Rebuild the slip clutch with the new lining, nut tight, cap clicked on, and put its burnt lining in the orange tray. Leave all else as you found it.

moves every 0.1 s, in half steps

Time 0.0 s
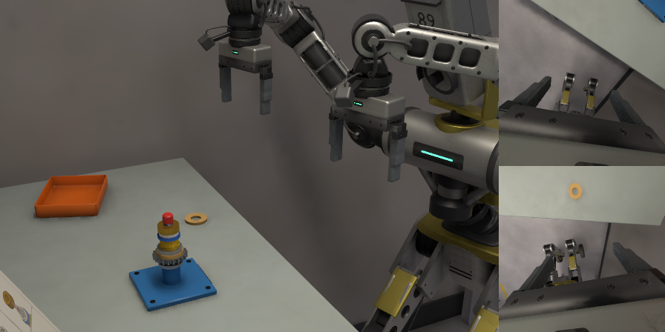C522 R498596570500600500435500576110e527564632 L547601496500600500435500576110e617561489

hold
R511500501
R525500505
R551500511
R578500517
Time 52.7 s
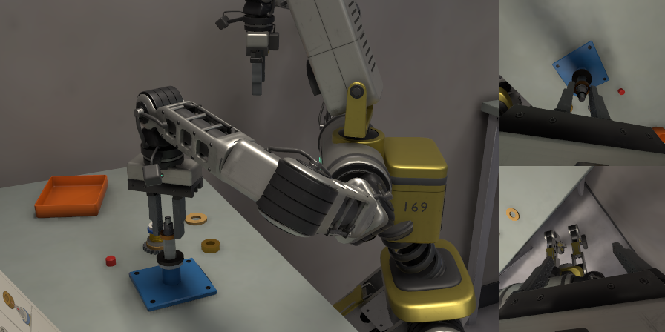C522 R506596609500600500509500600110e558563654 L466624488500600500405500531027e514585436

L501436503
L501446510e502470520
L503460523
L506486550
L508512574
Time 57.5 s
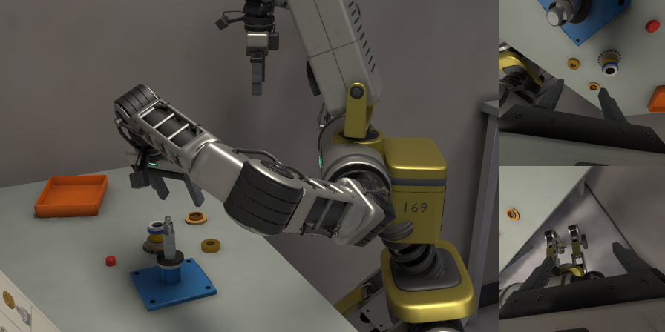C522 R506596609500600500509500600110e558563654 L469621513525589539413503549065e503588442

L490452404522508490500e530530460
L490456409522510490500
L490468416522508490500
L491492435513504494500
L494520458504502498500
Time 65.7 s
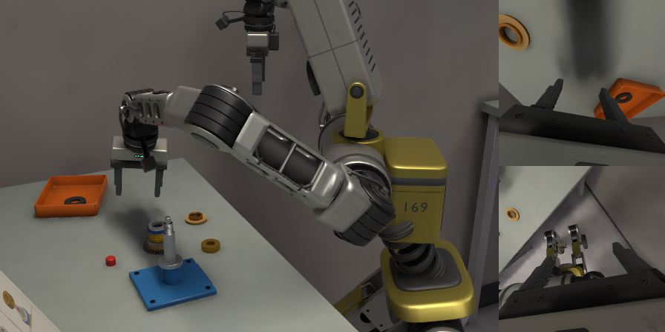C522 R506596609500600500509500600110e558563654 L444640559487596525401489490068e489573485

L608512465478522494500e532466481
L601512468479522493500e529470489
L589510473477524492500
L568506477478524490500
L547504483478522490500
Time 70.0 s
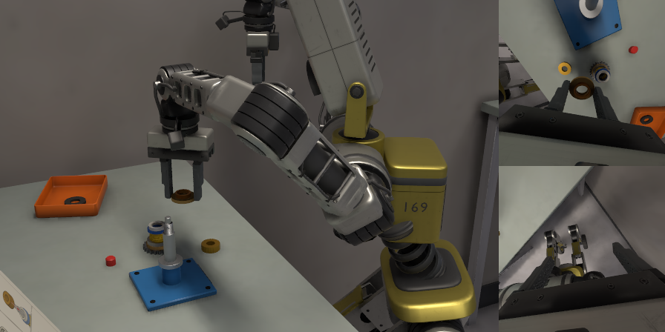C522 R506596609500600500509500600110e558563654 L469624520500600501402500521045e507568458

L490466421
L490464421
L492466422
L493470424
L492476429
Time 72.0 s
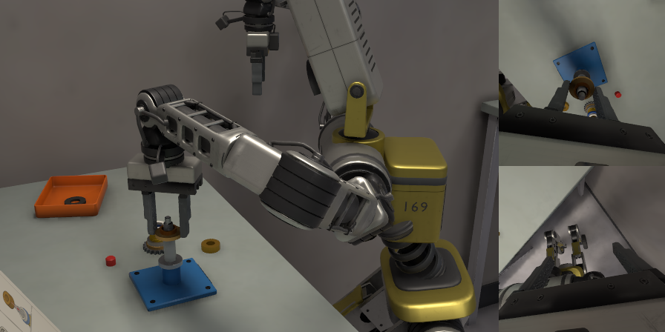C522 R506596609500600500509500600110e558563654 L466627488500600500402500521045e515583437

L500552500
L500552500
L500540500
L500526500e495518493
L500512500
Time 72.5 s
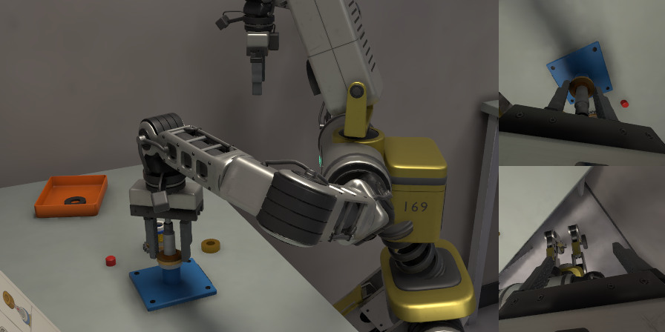C522 R506596609500600500509500600110e558563654 L466637488500600500402500521045e514588435

hold
hold
L500502500500500500514
hold
hold
hold
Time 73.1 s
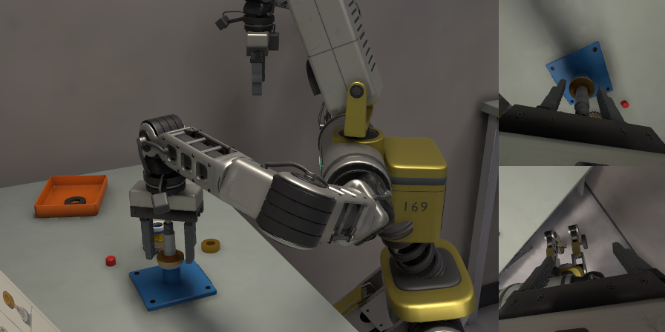C522 R506596609500600500509500600110e558563654 L466637488500600500402500521059e514589435

L500490500500500500521
L500474500
L500448500
L500422500
L499410502
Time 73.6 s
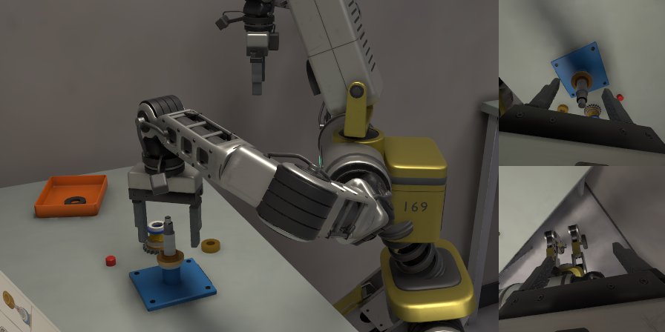C522 R506596609500600500509500600110e558563654 L466627488500600500402500521080e514586436

L499418502
L496442516e496466528
L488474541e485466535
L482504568e470470545
L476526586e456476553
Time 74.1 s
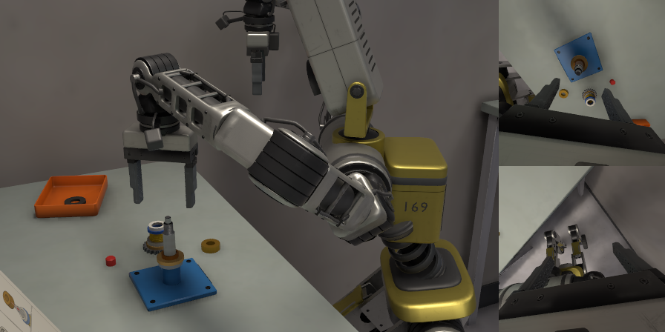C522 R506596609500600500509500600110e558563654 L463615496500600500402500521080e511577445

L473542595e449482561
L472550597e449488565
L475554585e455496559
L481558565e463504545
L489552544
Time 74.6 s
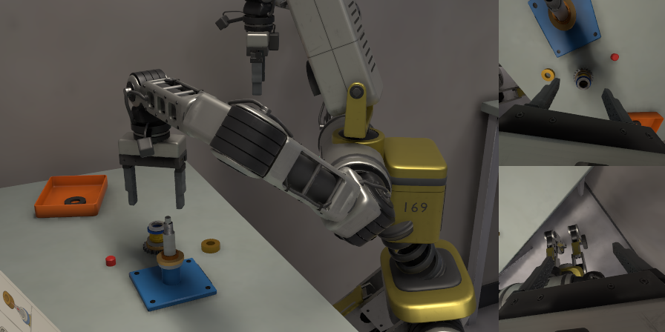C522 R506596609500600500509500600110e558563654 L457628519500600499402500521080e498574460

L494540522
L499522506
L500510500
L498502499
hold
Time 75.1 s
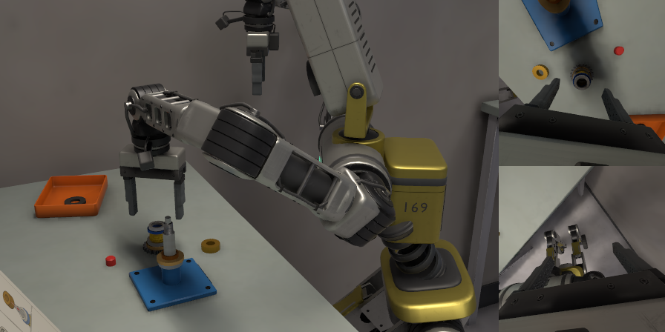C522 R506596609500600500509500600110e558563654 L456634522500600500402500521080e496576462

hold
L500500500
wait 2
L500514500
L500530500
L500546500
L502554501
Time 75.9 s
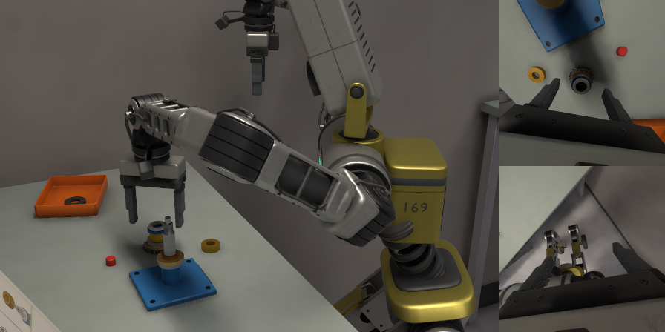C522 R506596609500600500509500600110e558563654 L456639522500600500402500521080e494578461

L500552500
L500546500e491510500
L500532500e495504501
L500520500
hold
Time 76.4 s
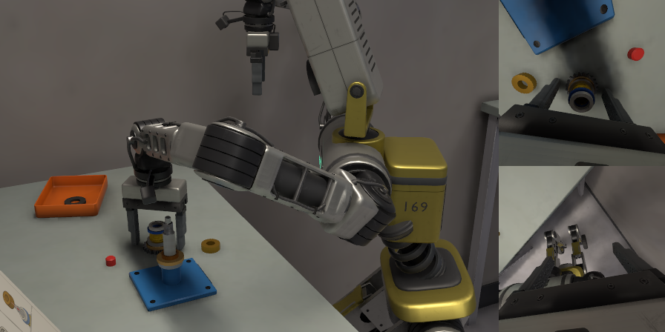C522 R506596609500600500509500600110e558563654 L456650522500600500402500521080e492581461

L500502500
L500500500500500500460
L500500500500500500460
L500500500500500500460
L500500500500500500490
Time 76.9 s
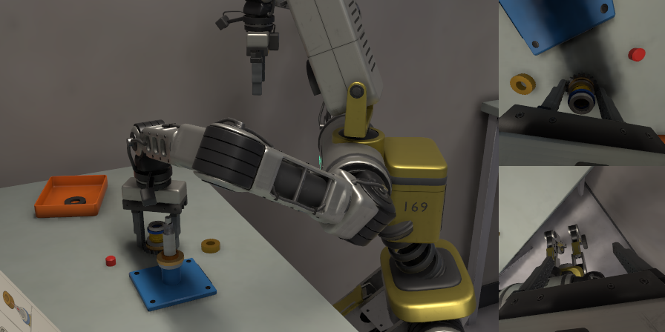C522 R506596609500600500509500600110e558563654 L456650522500600500402500521057e492581461

L500500500500500500490
L500500500500500500490
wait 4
L500490500
L500480500
L500462500
L501446498
L503426495
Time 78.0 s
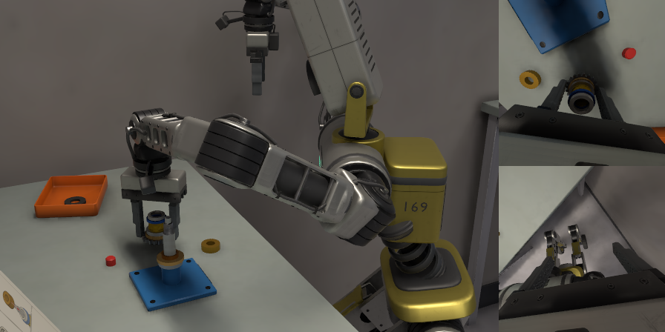C522 R506596609500600500509500600110e558563654 L456643522500600500402500521057e494579461

L503414490
L506412481e526474494
L507418472e529476489
L510428462e530484480
L513442452e530492471
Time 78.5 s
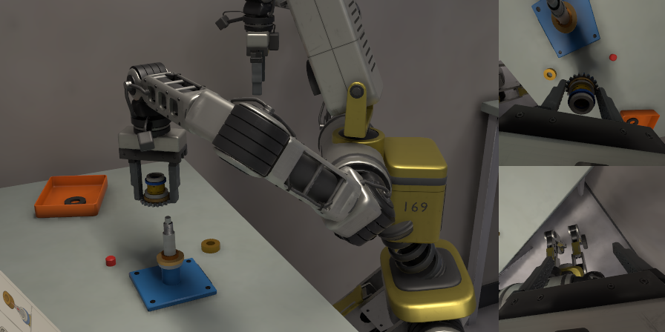C522 R506596609500600500509500600110e558563654 L458621516500600500402500521057e501573458

L518460441e532502461
L519476430e534512453
L520488424e537520447
L521494422e537524447
L520496433
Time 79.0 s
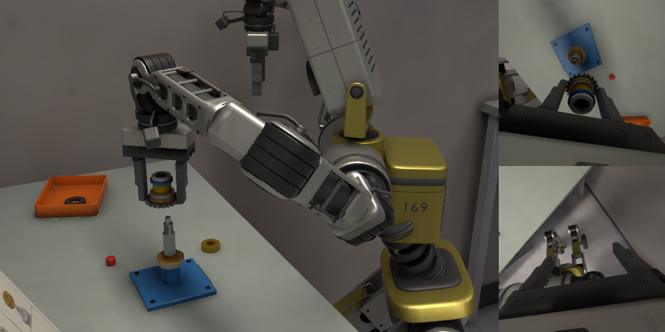C522 R506596609500600500509500600110e558563654 L463615497500600500402500521057e510577445

L515498446
L509498464
L506498478
L503498490
hold
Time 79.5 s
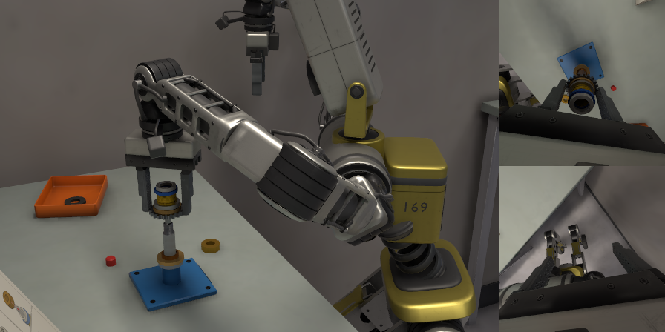C522 R506596609500600500509500600110e558563654 L466615488500600500402500521057e514581439

hold
hold
hold
L500512500
L500528500
L500538500
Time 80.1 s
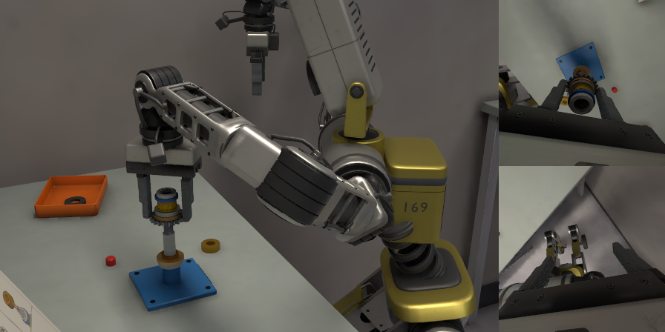C522 R506596609500600500509500600110e558563654 L466619488500600500402500521057e514582438

L500540500
L500538500
L500534500
L500532500e501508494
L500532500e503506495
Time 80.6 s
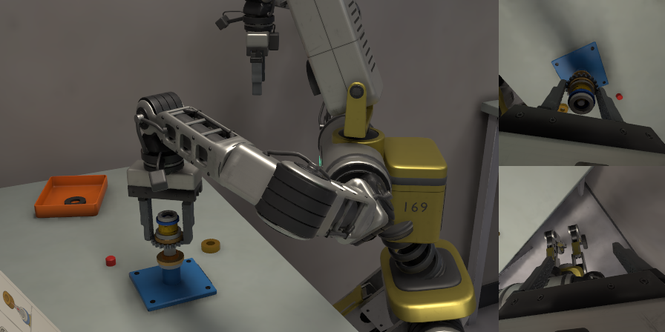C522 R506596609500600500509500600110e558563654 L466629488500600500402500521057e514586436

L500532500
L500532500
L502524501
L500516500
hold
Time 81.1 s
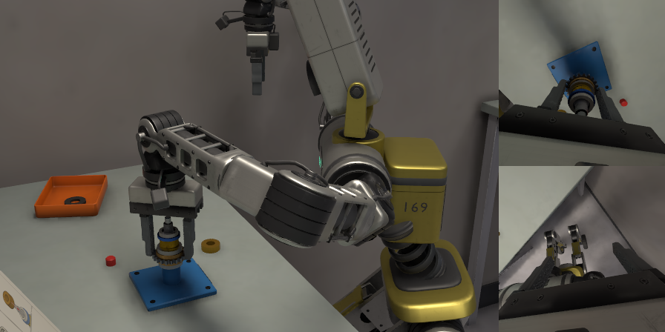C522 R506596609500600500509500600110e558563654 L466636488500600500402500521057e514588435

hold
hold
L500502500500500500514
hold
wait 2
L502498501
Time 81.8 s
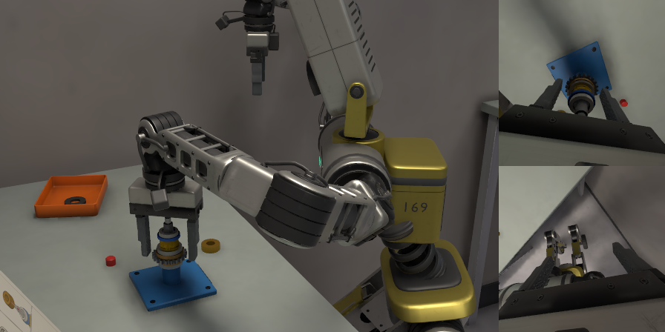C522 R506596609500600500509500600110e558563654 L466636488500600500402500521071e514589435

L500484500
L500466500
L500440500
L500420500500500500487
L500418500e505464519
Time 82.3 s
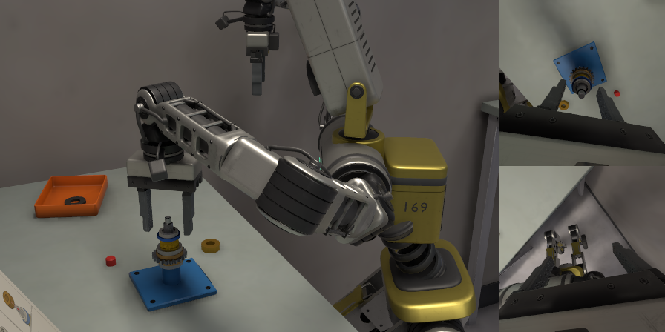C522 R506596609500600500509500600110e558563654 L466622488500600500402500521058e514585437

L502432504
L510460522
L522488542
L532514565
L539532577
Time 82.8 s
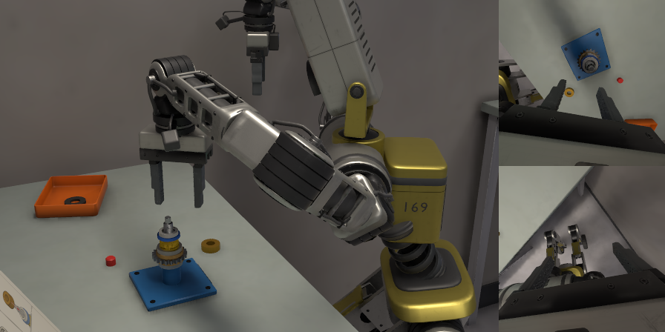C522 R506596609500600500509500600110e558563654 L471617499500600500402500521058e513578442

L540544583e483478530
L539552580e481478533
L537566572e477484533
L530576561e473494531
L520576541e474502522
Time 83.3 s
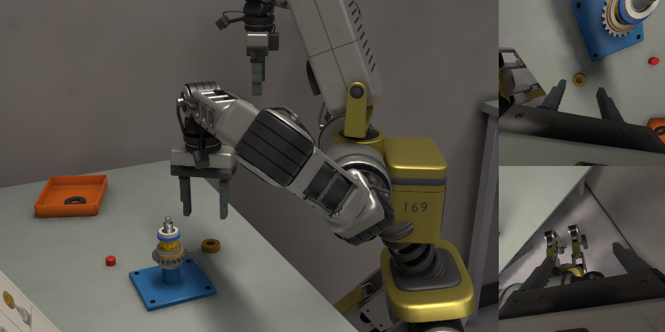C522 R506596609500600500509500600110e558563654 L480633518500600499402500521058e507574450

L511568525e477508512
L506550510e484510504
L501532503e490508501
L500514500
L500504500
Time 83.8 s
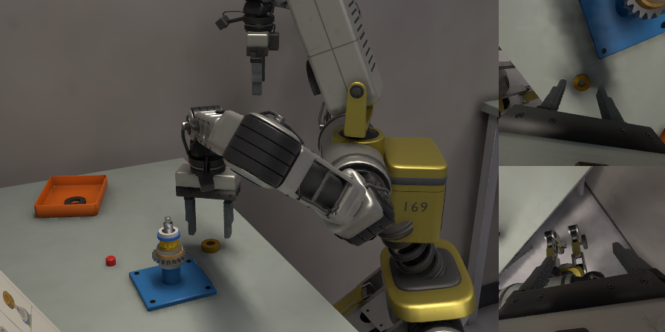C522 R506596609500600500509500600110e558563654 L481643520500600500402500521058e503575452

hold
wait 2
L500518500
L500534500
L500534500
L500524500
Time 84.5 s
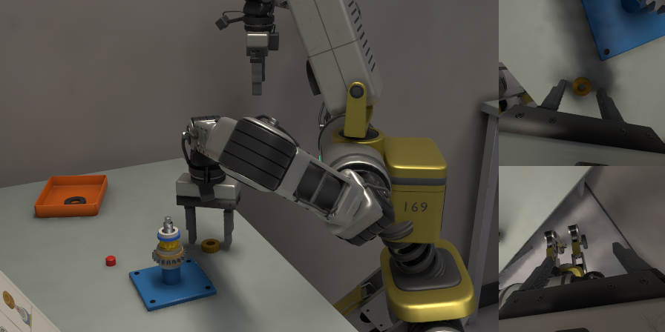C522 R506596609500600500509500600110e558563654 L481648520500600500402500521058e502577453

L500514500
hold
hold
L500500500500500500460
L500500500500500500460
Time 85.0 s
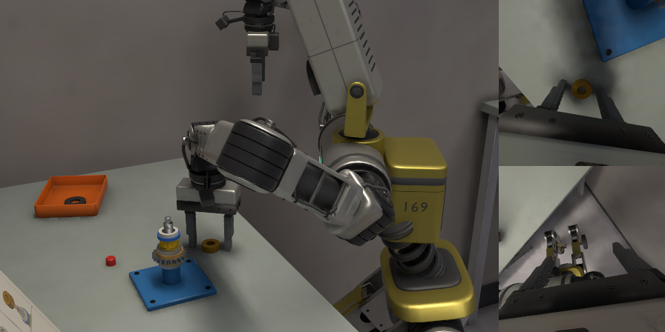C522 R506596609500600500509500600110e558563654 L481650520500600500402500521046e501577453

L500500500500500500460
L500500500500500500490
L500498500500500500490
L500498500500500500490
hold
L500500500
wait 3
L500484500
L500464500
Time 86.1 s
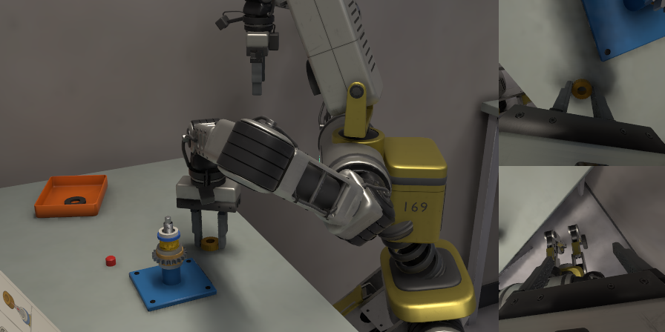C522 R506596609500600500509500600110e558563654 L481648520500600500402500521035e501577453

L498434496
L495410493e530478492
L493396484e534478492
L488398472e532484488
L477412455e527496481
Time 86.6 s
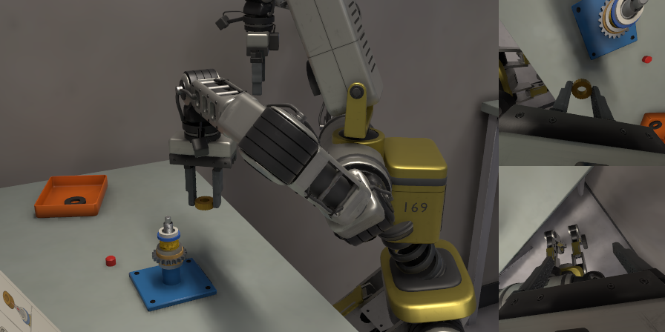C522 R506596609500600500509500600110e558563654 L479623515500600500402500521035e509573450

L469428438e521506475
L461456423e519520467
L456478412e515528462
L459494414e513530466
L466498427
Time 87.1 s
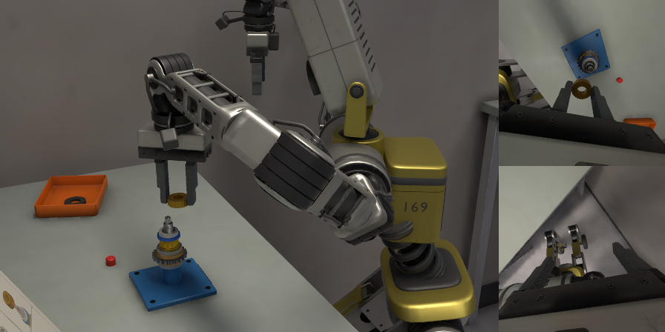C522 R506596609500600500509500600110e558563654 L469615494500600500402500521035e514578442

L474500448
L483500469
L492500486
hold
hold
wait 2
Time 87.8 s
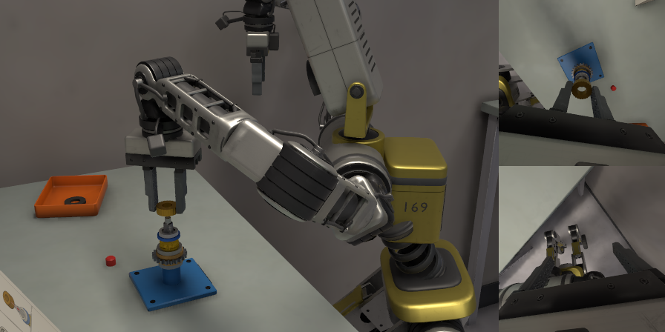C522 R506596609500600500509500600110e558563654 L466614488500600500402500521035e514581439

L499510502
L500520500
L500528500
L500528500
L500524500
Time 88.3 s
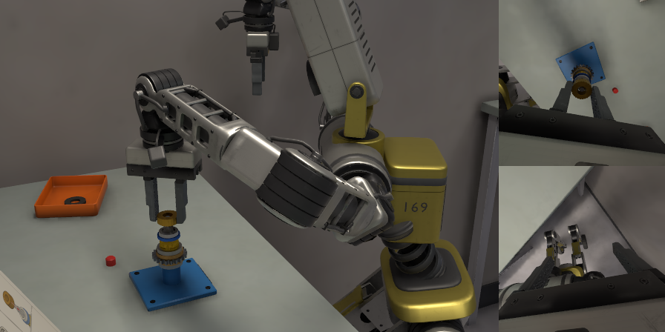C522 R506596609500600500509500600110e558563654 L466620488500600500402500521035e514583438

L500516500500508500500
L502508501500544500500
L500504500500584500500e497508498
L500504500500604500500
L500504500500608500500
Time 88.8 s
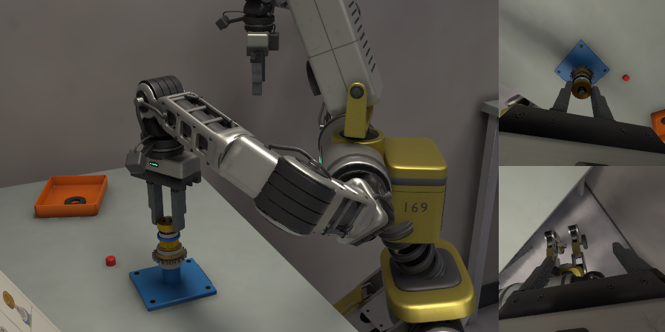C522 R506596609500600500509500600110e558563654 L466622488500600500425500566035e513585437

L500504500501610498500e492512498
L500504500501610498500
L500504500500608500500
L500504500500608500500
L500504500500610500500e494510499
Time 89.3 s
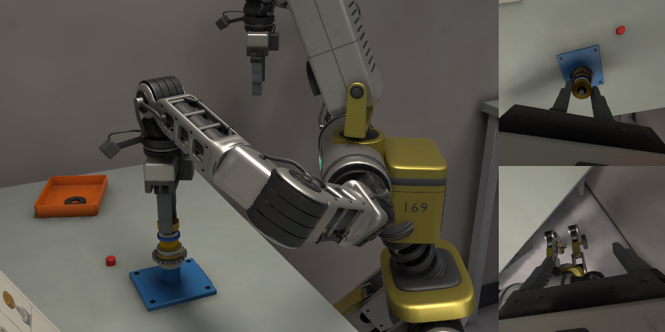C522 R506596609500600500509500600110e558563654 L466622488500600500514500599035e511589436

L500504500500610500500
L500504500500610500500
L500504500500608500500e494510499
L500504500500608500500
L500504500500610500500
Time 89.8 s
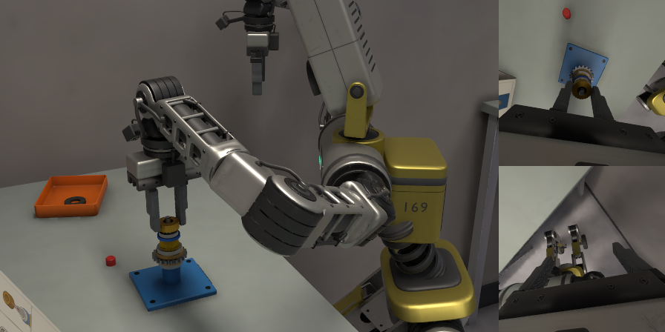C522 R506596609500600500509500600110e558563654 L466622488500600500591500542035e509592436

L500504500500610500500e494510499
L500504500500608500500
L500504500500608500500
L500504500500610500500e496510500
L500504500500610500500
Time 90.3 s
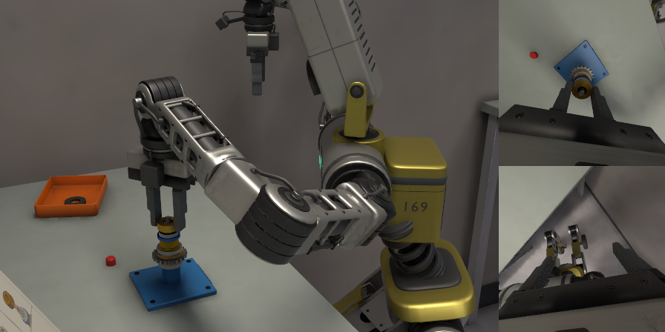C522 R506596609500600500509500600110e558563654 L466622488500600500584500446035e507594436

L500504500500610500500
L500504500500610500500e496508500
L500504500500608500500e503496499
L500504500500608500500
L500504500500610500500e498504499
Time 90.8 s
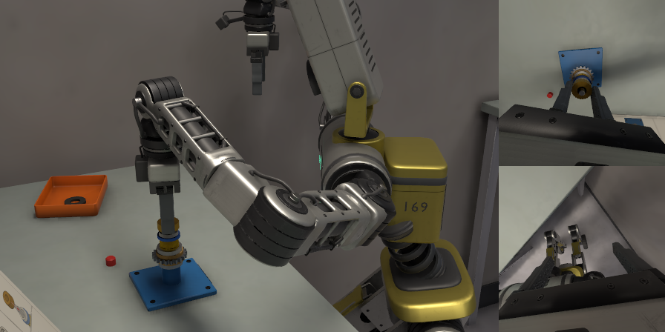C522 R506596609500600500509500600110e558563654 L466622488500600500501500400035e507595436

L500504500500610500500
L500504500500602500500
L500504500500566500500
hold
hold
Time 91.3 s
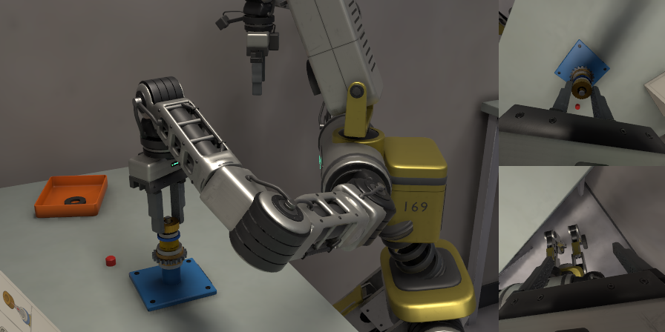C522 R506596609500600500509500600110e558563654 L466622488500600500437500422035e505597436

hold
L500502500500454500511e507490500
L500502500500408500500
L500500500500388500500
L500498500500402500460
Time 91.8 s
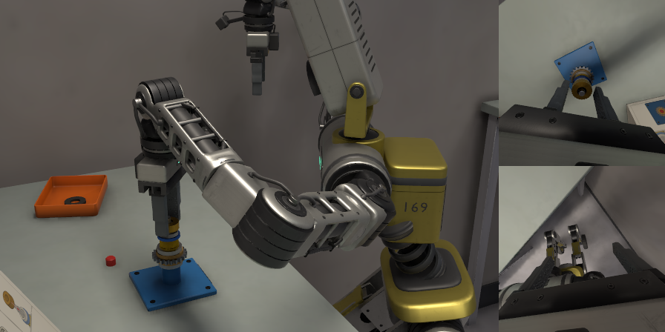C522 R506596609500600500509500600110e558563654 L466622488500600500486500401046e507596436

L500498500500480500460e503496499
L500498500500564500463
L500498500500604500500
L500498500500598500511e495506501
L500498500500522500500
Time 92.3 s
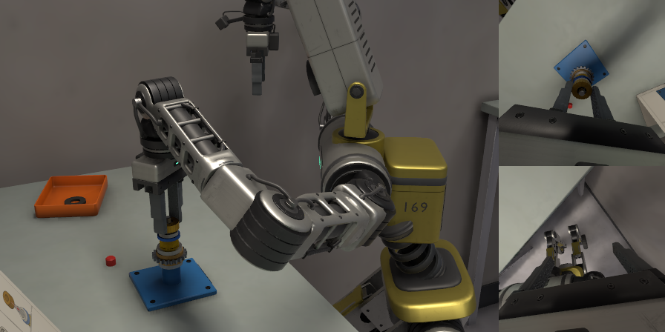C522 R506596609500600500509500600110e558563654 L466622488500600500454500411035e506597436

L500498500500436500500
L500502500500394500500e511488497
L500502500500388500500
L500500500500388500500
L500500500500386500500
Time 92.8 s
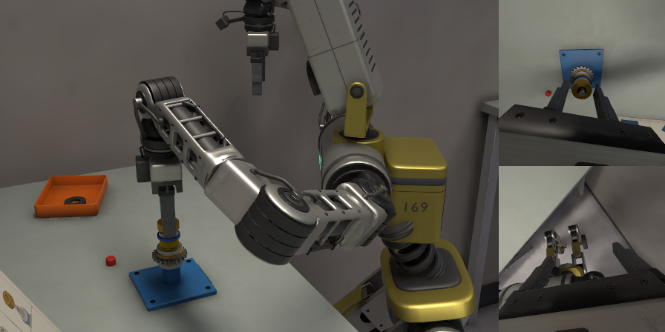C522 R506596609500600500509500600110e558563654 L466622488500600500527500404046e507594436

L500500500500386500500e507490500
L500500500500386500500
L499500502500388500500e509486500
L500500500500388500500
L500500500500386500500
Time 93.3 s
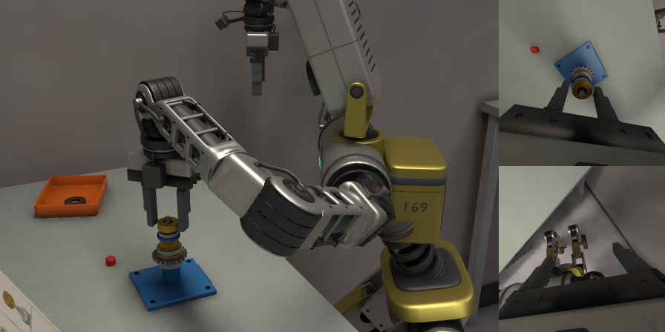C522 R506596609500600500509500600110e558563654 L466622488500600500597500475046e509591436

L500500500500386500500e506488501
L500500500500388500500
L500500500500388500500
L500500500500386500500e508486502
L500500500500386500500
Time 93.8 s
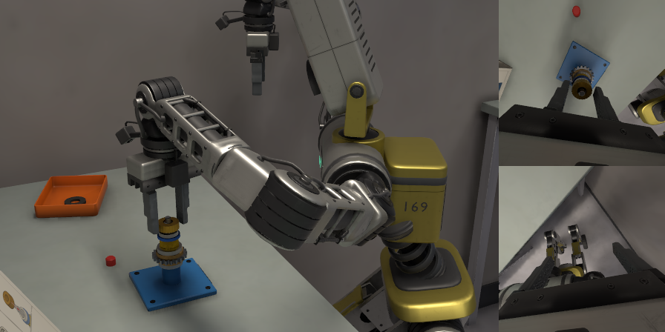C522 R506596609500600500509500600110e558563654 L466622488500600500577500564046e511589436

L500498500500388500500e510484503
L500500500500388500500
L500500500500386500500
L500500500500386500500e510486503
L500500500500386500500
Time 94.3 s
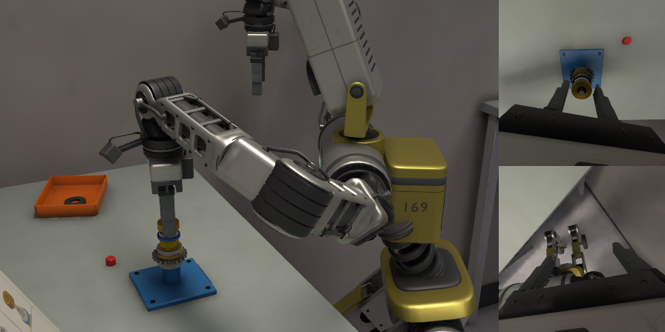C522 R506596609500600500509500600110e558563654 L466622488500600499473501596046e513585437

L500500500502388501500e512484502
L500500500502388501500
L500500500500388500500
L500500500500386500500
L500500500500386500500
